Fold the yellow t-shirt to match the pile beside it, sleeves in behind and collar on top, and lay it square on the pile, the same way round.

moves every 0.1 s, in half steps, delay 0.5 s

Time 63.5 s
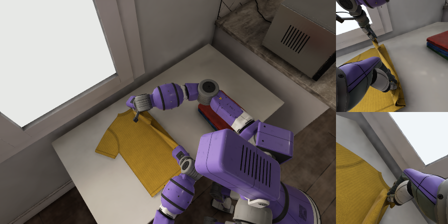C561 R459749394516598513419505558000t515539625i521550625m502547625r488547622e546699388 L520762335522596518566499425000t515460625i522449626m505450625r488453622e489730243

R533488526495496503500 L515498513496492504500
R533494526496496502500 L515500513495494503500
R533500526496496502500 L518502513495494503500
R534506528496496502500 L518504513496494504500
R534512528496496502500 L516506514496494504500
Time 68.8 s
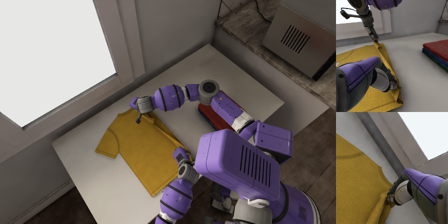C561 R460758395521596517421506561000t514539625i521550625m502547625r488547622e543704386 L523767337537588530564499423000t514460625i522449626m505450625r488453622e491735233

R485518487503504501500 L496504496504506498500
R488514490 L496502497502504499500
R489512492502502499500 L496502497502502499500
R492508493 L498502496502502499500
R496504496
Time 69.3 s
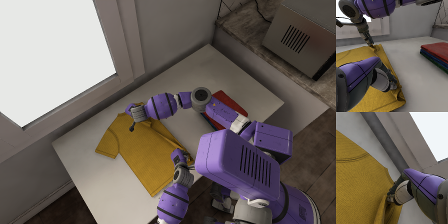C561 R454766390523595519424506565000t514539625i521550625m502547625r488547622e535707378 L521768336541585534560503420000t514460625i522449626m505450625r488453622e492736227

L500500500
hold
hold
hold
R498502501 L497500499501502502500
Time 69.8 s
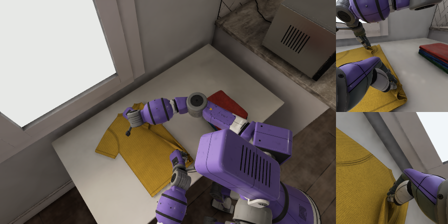C561 R451769388524595519425505566000t514539625i521550625m502547625r488547622e532709375 L520769335543584534557504418000t514460625i522449626m505450625r488453622e492736226

R497502499500502500500 L496500497
R496502496502502499500 L495502494503504501500
R496502496502502499500 L494502492503504501500
R494504496502502499500 L492502493503504501500
R493504495 L492500493502506504500
R493504495502502499500 L492500493504506503500
R494504496 L492500493503504501500
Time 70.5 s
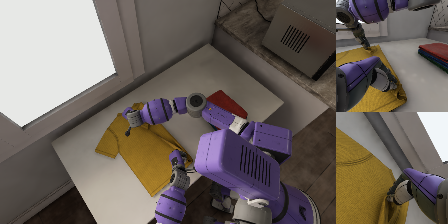C561 R451769388524595519426505567000t514539625i521550625m502547625r488547622e531709374 L520769334542584534556505417000t514460625i522449626m505450625r488453622e492735224

R496504496501502502500 L494502492
R496502497501502502500 L496502496501502502500
L499500498
L500500500500502500500
L500500500
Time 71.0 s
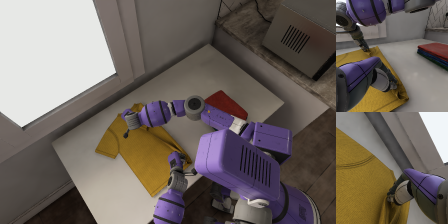C561 R449770386525595520427505568000t514539625i521550625m502547625r488547622e529710370 L518769332542584534552509415000t514460625i522449626m505450625r488453622e492734221

hold
hold
R501500502 L503500501
R504500503 L504500503
R507500505 L506500504
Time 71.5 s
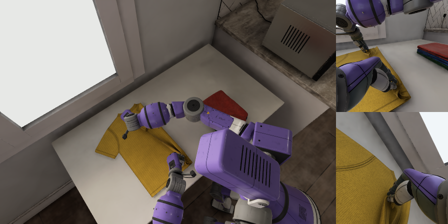C561 R449770386525595521427504569000t514539625i521550625m502547625r488547622e529710370 L517769332542584534550509414000t514460625i522449626m505450625r488453622e492733220

R508498507 L507500505
R508500507 L510498506
R507500505 L509498505
R508500507 L507500505
R508500507 L507500505
R507500505 L506500504
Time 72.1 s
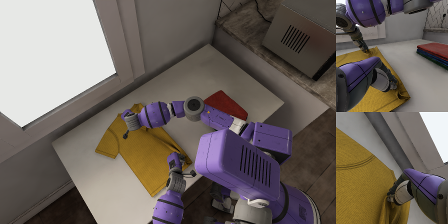C561 R450770387525595521427504569000t514539625i521550625m502547625r488547622e530710371 L517769332543584534551509414000t514460625i522449626m505450625r488453622e492734221

R506500504 L506500504
R504500503
hold
hold
hold
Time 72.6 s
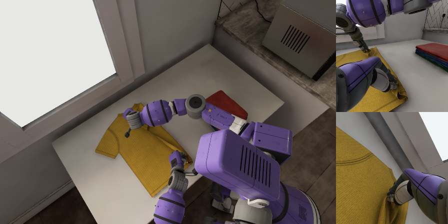C561 R452770388525595521427504569000t514539625i521550625m502547625r488547622e532709374 L520769334542584534550509414000t514460625i522449626m505450625r488453622e492735223

Rt504530486i498484492m502494496r500503500 Lt504469485i497518492m500506497r500498500
Rt502512494i500501499m501505499r499509501 Lt502488494i499503498m499495499r499489501
Rt500490499i499517501m501522502r499518501 Lt501510499i499485500m499482501r499480500
Rt500481500i500520500m501519501r500520500 Lt500520500i499482500m500486500r500479500
Rt500477501i499518499m502514499 Lt501524501i498482500m500485501r501486499
Rt500488501i499509499m501508499r501509499 Lt500512500i499490499r501493499
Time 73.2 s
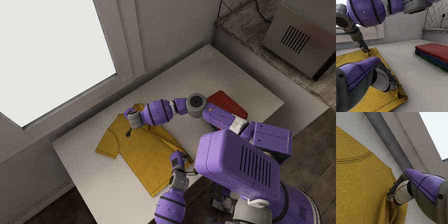C561 R452770389525595520428504569000t515539624i522550626m502547625r488547622e532709374 L520769334543584534550509414000t515460625i522449626m505449625r488453622e492735224

Rt500497501i499503500 Lt500503500i500497499
hold
Rt500501500 Lr500499500
hold
hold
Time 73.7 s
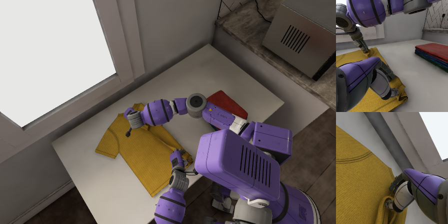C561 R452770389525595521428504569036t515520624i521572625m504570625r487570622e532709374 L520769334543584534550509414036t515480624i521428626m504429625r488429622e492735224

R500498500 L500498500
hold
R500496500 L500496500
R500494500 L500494500
R500494500 L500494500
R500492500 L500492500498500501500
R500488500498500501500 L499488498497498504500
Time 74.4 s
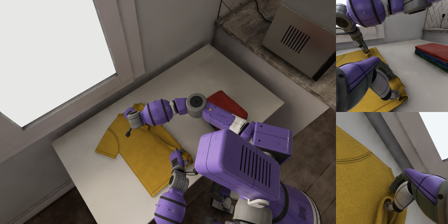C561 R452770389525595521428504569037t515521624i521573626m504572625r488573622e532709374 L520769334543584534550509414037t515479624i521428625m504427626r488427621e492735224

R500478500496500504500 L496480497493498508500
R500470500494498505500 L496472496489498510500e486466516
R502464499495498507500 L496466496488496512500e484458521
R501464497493498508500 L493464495487496513500
R502464495493498508500 L493464495487496513500
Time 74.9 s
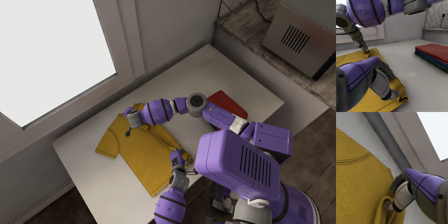C561 R452768389525595520427504569037t515521624i521573626m504572625r488573622e532708375 L520767334541585533551509414037t515479624i521428625m504427626r488427621e491734224

R502462495493498508500 L491464495487496513500
R502462495491498509500 L490464494487498515500
R503464492491500509500 L490466494487498515500
R503466492493500508500 L490468494488496512500
R502466490493498508500 L489468492488496512500
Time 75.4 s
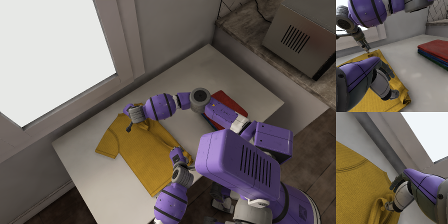C561 R452759388518597515426503567037t515521624i521573626m504572625r488573622e536704380 L518758332531592525553505415037t515479624i521428625m504427626r488427621e487724229

R501470493495498507500 L490472494490498512500
R502478495496500506500 L492478497491498509500
R501488497497500504500 L495486498
R500494500
hold
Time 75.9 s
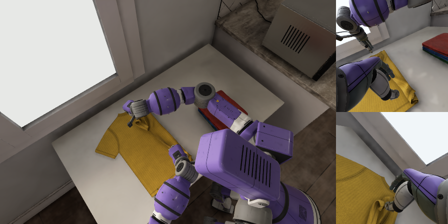C561 R453749386510599508425502566037t515521624i521573626m504572625r488573622e540700384 L515749330518597515555503417037t515479624i521428625m504427626r488427621e485713235

hold
hold
L498502501499506503500t500505500i500494500m500495500r500494500
L499504503497512504500t500511500i500489500m500489500r500489500
L499508507496518504500t500511500i500489500m500490500r500490500e498492501
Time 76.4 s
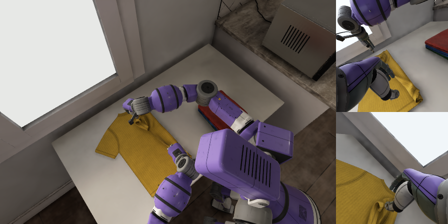C561 R453746385507600506425501566037t515521624i521573626m504572625r488573622e542699385 L513746329514598511556501417037t515479624i521428625m504427626r488427621e485709237

L498510510496526504500r500494500
L498510510496530504500
L496512511496530504500
L496512511494532505500
L498512510494532505500
L499510512496532504500
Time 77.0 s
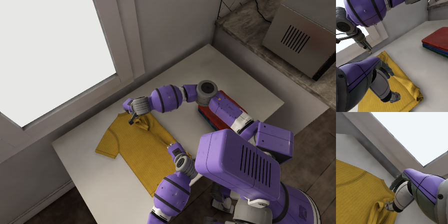C561 R453746385507600506425501566037t515521624i521573626m504572625r488573622e542699385 L513747330512599507547501411057t515489624i521417625m504417626r488417621e484708237

L498512510494532505500
L498512510494532505500
L498512510494532505500e501496515
L498512510494532505500e502496517
L497512513496532506500e503496523
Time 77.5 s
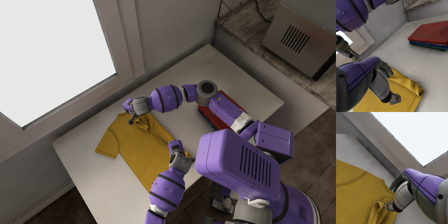C561 R453746385507600506425501566037t515521624i521573626m504572625r488573622e542699385 L512751332509600499518497402060t515491624i521415625m504416626r488415621e485709239

L499512512496532506500e503500525
L498510510494532505500
L498510510494532505500
L498512510494532505500
L498512510494530505500
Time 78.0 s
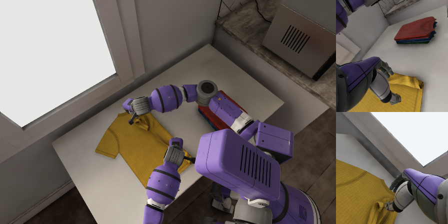C561 R453746385507600506425501566037t515521624i521573626m504572625r488573622e542699385 L512754335502600491488492401060t515491624i521415625m504416626r488415621e485708245

L498512510494532505500
L498512510495532507500
L500512509496532506500
L500512509496530504500
L497510508494526505500
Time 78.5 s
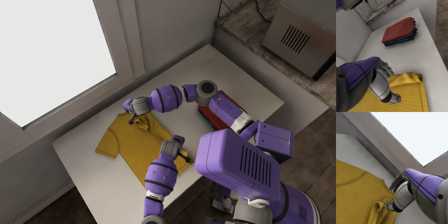C561 R453746385507600506425501566037t515521624i521573626m504572625r488573622e542699385 L511757338494599487460485410060t515491624i521415625m504416626r488415621e486709252

L499508507496522504500
L500506504497516504500
hold
hold
L500500500500500500500
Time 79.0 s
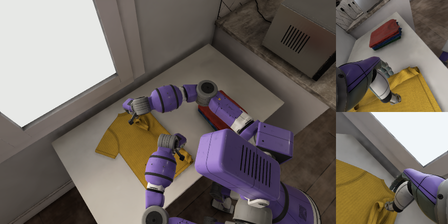C561 R453746385507600506425501566037t515521624i521573626m504572625r488573622e542699385 L510760340485598485437479426060t515491624i521415625m504416626r488415621e489710260

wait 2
L503502501
L504506500
L507512501
L509516500
L508518498e500502500
L507518496
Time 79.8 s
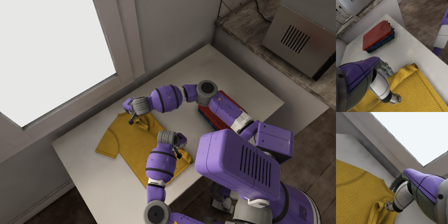C561 R453746385507600506425501566037t515521624i521573626m504572625r488573622e542699385 L510761341481597485430476433060t515491624i521415625m504416626r488415621e489711262

L505516493
L505516488
L505512487
L505506484
L505502479
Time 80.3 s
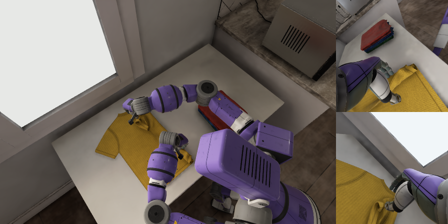C561 R453746385507600506425501566037t515521624i521573626m504572625r488573622e542699385 L512765341481597485430476433060t515491624i521415625m504416626r488415621e490712262

L505500479
L503498479
L503498479
L503498479
L501500479
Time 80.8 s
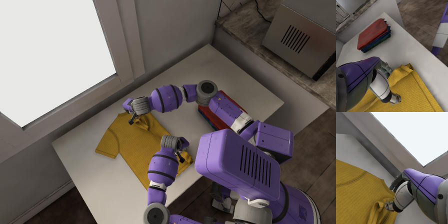C561 R453746385507600506425501566037t515521624i521573626m504572625r488573622e542699385 L513768337481597485430476433060t515491624i521415625m504416626r488415621e488714258

L499500480
L499502480
L499502480
L498502479
L498502479
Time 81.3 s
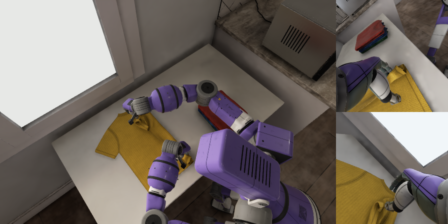C561 R453746385507600506425501566037t515521624i521573626m504572625r488573622e542699385 L514768331481597485430476432060t515491624i521415625m504416626r488415621e487714253

L496502479
L495502480
L495500480e496494479
L495500480e496492479
L493502481
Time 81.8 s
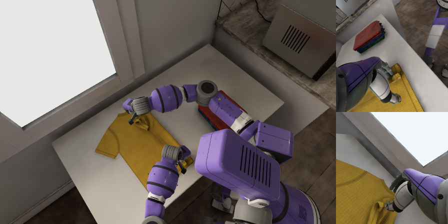C561 R453746385507600506425501566037t515521624i521573626m504572625r488573622e542699385 L514768326481597485430476433060t515491624i521415625m504416626r488415621e486714247

L491502482
L491502482
L489500483
L488500484
L485500483
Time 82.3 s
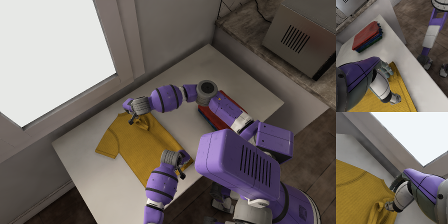C561 R453746385507600506425501566037t515521624i521573626m504572625r488573622e542699385 L513768321481597485430476432060t515491624i521415625m504416626r488415621e485714242

L488500484
L488498486
L488496488
L488496490
L492498493
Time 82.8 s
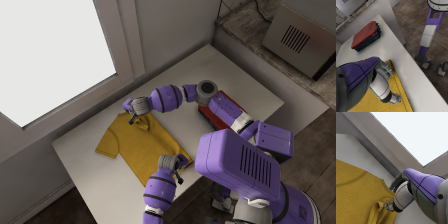C561 R453746385507600506425501566037t515521624i521573626m504572625r488573622e542699385 L510769316481597485430476433060t515491624i521415625m504416626r488415621e485714236

L496494496
L496488497
L495484498
L495480498
L495478498
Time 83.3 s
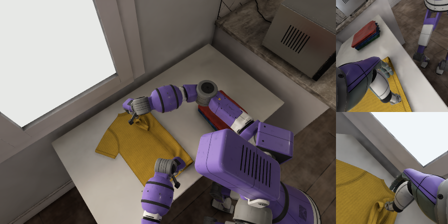C561 R453746385507600506425501566037t515521624i521573626m504572625r488573622e542699385 L506768312481597485430476433060t515491624i521415625m504416626r488415621e485714233

L495480498
L495482498
L497486499
L499492498
hold
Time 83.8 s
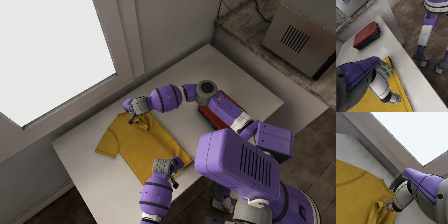C561 R453746385507600506425501566037t515521624i521573626m504572625r488573622e542699385 L505764312481597485430476433060t515491624i521415625m504416626r488415621e485711232

hold
hold
B500501497
B502504490
B503507480
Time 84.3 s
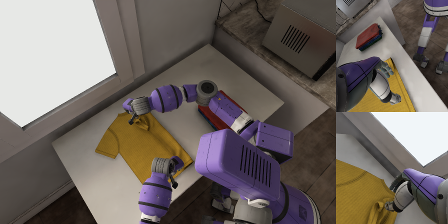C561 R453746385507600506425501566037t515521624i521573626m504572625r488573622e542699385 L505760311481597485430476433060t515491624i521415625m504416626r488415621e485710232

B505511468
B507514458
B509517449
B511519441
B512521434
B512523429
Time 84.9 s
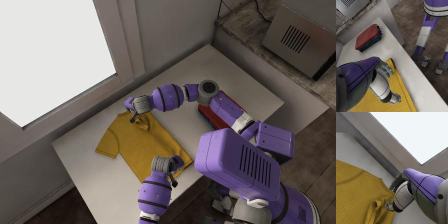C561 R456746389507600506428501569037t515521624i521573626m504572625r488573622e546699386 L505760313481597486428476435060t515491624i521415625m504416626r488415621e480710236

B513525425
L500500500 B514526422
B515526421
B514525422
B514524423
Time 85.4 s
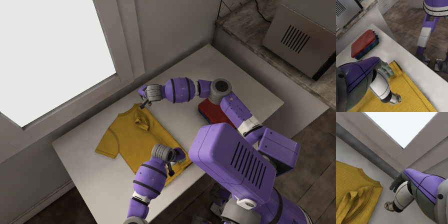C561 R475746410508600504444501583037t515521624i521573626m504572625r488573622e563699387 L507760325478597490415476453060t515491624i521415625m504416626r488415621e466710256

B513524426
B512522432
B511520437
B510518445
B508516453
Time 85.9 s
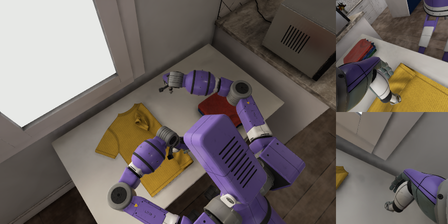C561 R508746430509600501471501596037t515521624i521573626m504572625r488573622e586699382 L513760340476597497405476479060t515491624i521415625m504416626r488415621e454710286

R499500498 B506512463
B504509473
B502505484
hold
R500500500
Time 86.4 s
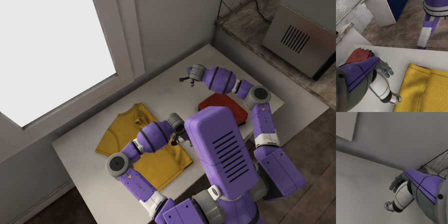C561 R538746439509600499494501600037t515521624i521573626m504572625r488573622e601699375 L522760350476597503403476502060t515491624i521415625m504416626r488415621e451710310

hold
hold
R495502498500498500500 L491498504500496500500
R487502495501494502500 L482496509499492498500
R479504493499490503500 L473494513498490496500
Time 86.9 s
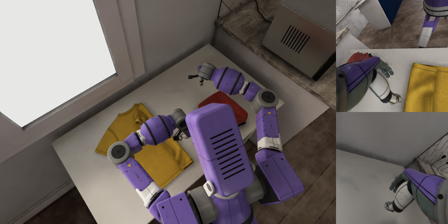C561 R547746440509600499501501600037t515521624i521573626m504572625r488573622e605699372 L525760353476597504403476509060t515491624i521415625m504416626r488415621e452710316

R473506491499486503500 L466492517498486496500
R465508488499482503500 L455490522498480496500
R457508486498480505500 L445488525500476496500
R454508485498478505500 L442488527499476494500
R454510485498478505500 L441488529497476495500
